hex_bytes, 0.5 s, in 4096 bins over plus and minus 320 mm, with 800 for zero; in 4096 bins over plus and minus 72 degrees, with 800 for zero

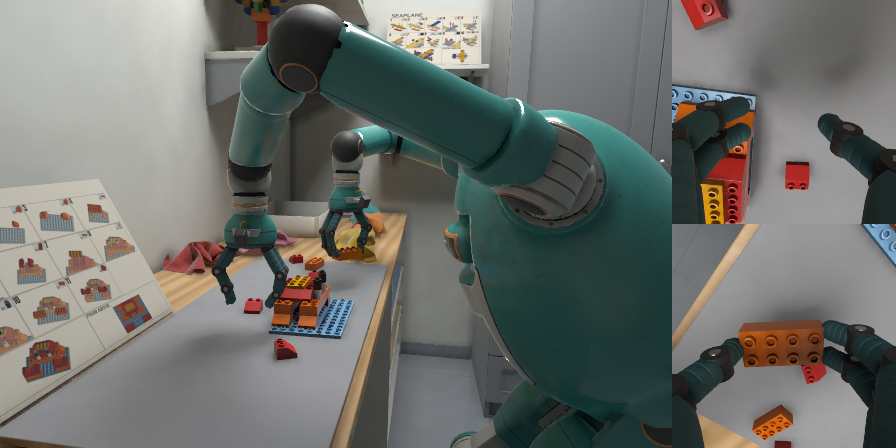R 28 237 1100, 1 100 -1, -83 0 -56, 58, tips 0 -39 145, 12 36 147, -12 36 147. L -144 260 808, 0 100 -1, -100 0 8, 53, tips 0 36 146, 12 -34 147, -12 -34 146. Base. Camera 338, 0 16 99, 100 -1 0

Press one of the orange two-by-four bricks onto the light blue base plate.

AA4A3683582280E369A7080080080080080080080080080081182982B800800800937800800800800800800800800800800800800
